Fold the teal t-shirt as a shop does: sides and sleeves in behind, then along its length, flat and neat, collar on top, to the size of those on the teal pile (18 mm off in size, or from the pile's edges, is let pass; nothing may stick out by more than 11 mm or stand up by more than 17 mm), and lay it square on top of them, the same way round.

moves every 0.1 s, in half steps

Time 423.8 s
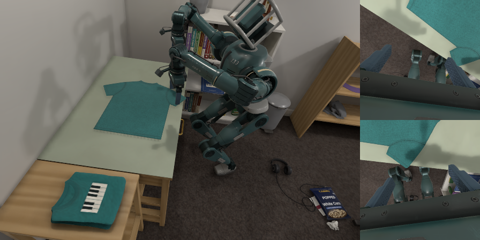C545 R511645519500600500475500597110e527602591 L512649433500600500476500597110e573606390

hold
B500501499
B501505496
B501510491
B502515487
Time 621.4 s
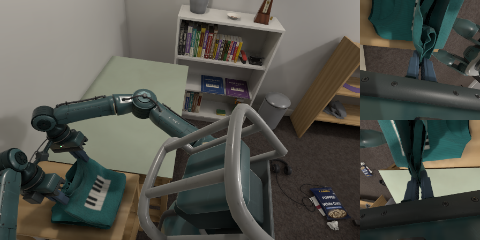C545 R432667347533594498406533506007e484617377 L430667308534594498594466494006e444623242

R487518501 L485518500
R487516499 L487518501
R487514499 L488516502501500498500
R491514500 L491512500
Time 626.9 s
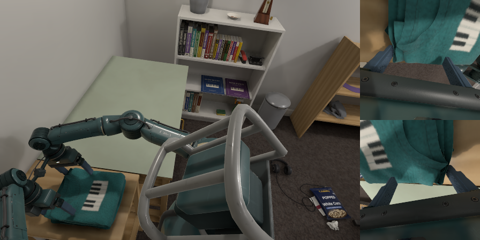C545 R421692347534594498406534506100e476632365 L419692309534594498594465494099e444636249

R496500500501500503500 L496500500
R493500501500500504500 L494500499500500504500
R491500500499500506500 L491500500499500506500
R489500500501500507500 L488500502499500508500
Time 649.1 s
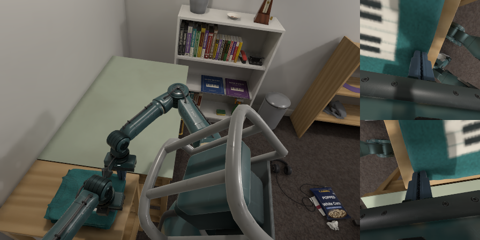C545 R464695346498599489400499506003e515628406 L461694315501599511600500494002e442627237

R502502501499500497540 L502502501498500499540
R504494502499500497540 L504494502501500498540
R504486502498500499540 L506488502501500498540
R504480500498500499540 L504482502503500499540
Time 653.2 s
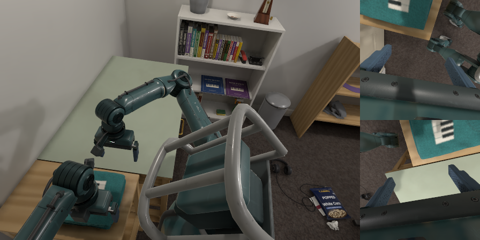C545 R467654345500600500400500510110e515610402 L462654294500600500600500491109e447606220

R544486493501502498500 L540488478500502500500
R542488494501502498500 L537488481500502500500
R535490495500502500500e522490505 L531488485
R528492497 L525490487e508488492
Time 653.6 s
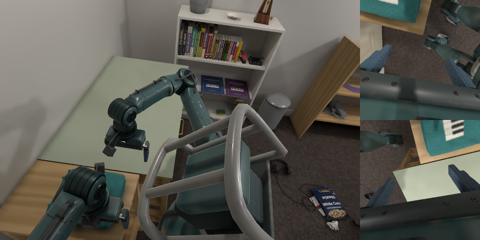C545 R475652344500600501401500511110e519609403 L469651289500600501599500489109e448604217

R516494498 L514496493500502500500e505490493
L505500498
L500500500
hold
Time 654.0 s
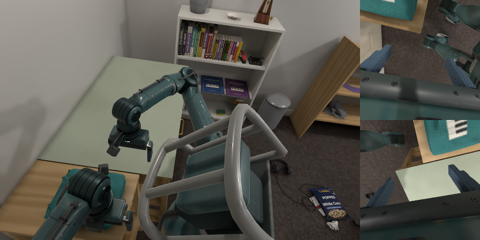C545 R478651343500600501401500512110e521608403 L471651288500600501599500489109e449603216

hold
hold
hold
hold
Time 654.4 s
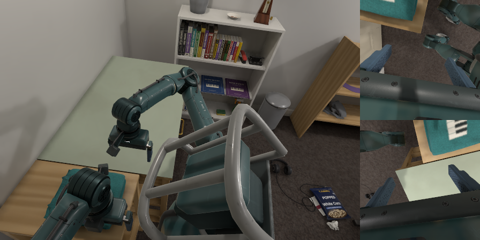C545 R477651343500600501401500512110e520608403 L471651288500600501599500489109e449603217

hold
hold
hold
hold
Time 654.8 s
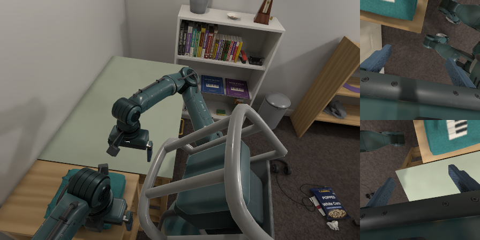C545 R477651343500600501401500512110e520608403 L471651288500600501599500489109e449603217

done
